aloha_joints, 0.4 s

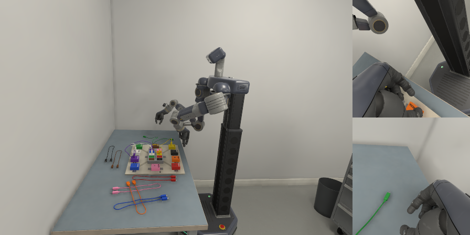R joints 60 6 -33 116 7 -81 23, 439 -347 952, 19 22 -95, 75 -66 0, 11, tips 15 28 124, 16 66 126, 6 43 74, -10 41 66, -21 39 59. L joints 64 97 -117 114 128 -61 -91, 273 185 973, -6 3 -100, 52 86 0, 11, tips 15 -28 125, 15 -66 125, 6 -44 74, -10 -40 66, -21 -39 59. Torso joints 651. Base. Camera 499 1340 1485, -13 -95 -27, -99 12 5
[1.111, 1.687, -2.040, 1.984, 2.229, -1.057, -1.593, 0.12, 0.015, -0.028, 0.125, 0.015, -0.066, 0.125, 0.006, -0.044, 0.074, -0.010, -0.040, 0.066, -0.021, -0.039, 0.059, 1.044, 0.109, -0.580, 2.031, 0.129, -1.420, 0.402, 0.11, 0.015, 0.028, 0.124, 0.016, 0.066, 0.126, 0.006, 0.043, 0.074, -0.010, 0.041, 0.066, -0.021, 0.039, 0.059, 0.651, 0.000, 0.000, 0.000]

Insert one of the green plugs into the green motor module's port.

[1.372, 1.703, -2.065, 1.914, 2.294, -0.966, -1.495, 0.12, 0.015, -0.029, 0.125, 0.016, -0.065, 0.125, 0.006, -0.044, 0.075, -0.010, -0.040, 0.065, -0.022, -0.039, 0.059, 0.829, 0.134, -0.689, 1.929, -0.341, -1.436, 1.170, 0.11, 0.015, 0.028, 0.125, 0.015, 0.065, 0.126, 0.006, 0.043, 0.074, -0.010, 0.041, 0.066, -0.021, 0.039, 0.059, 0.652, 0.000, 0.000, 0.000]
